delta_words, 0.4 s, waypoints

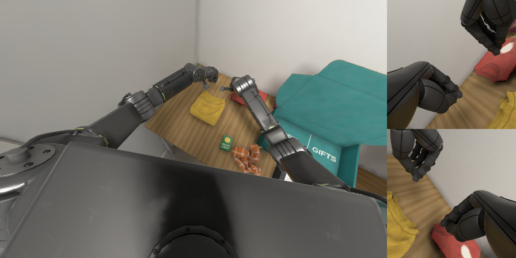R 209 568 480, 3 99 13, 18 -13 97, 0, tips 11 41 101, 21 41 105, 2 42 105, -11 42 102, -23 43 92. L 114 569 545, 23 95 20, -73 30 -62, 0, tips 12 -42 100, 21 -40 105, 4 -44 105, -11 -42 102, -23 -44 92. Base. Camera 1536, 0 92 40, 100 0 0

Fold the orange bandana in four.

R left 3 up 6 near 8 tipaway 1t497498500i500501500m500500500r500500500l500500500 L left 2 up 7 near 9 tipaway 1t498501501i500500501m499499500r500500500l500500500 B412531428
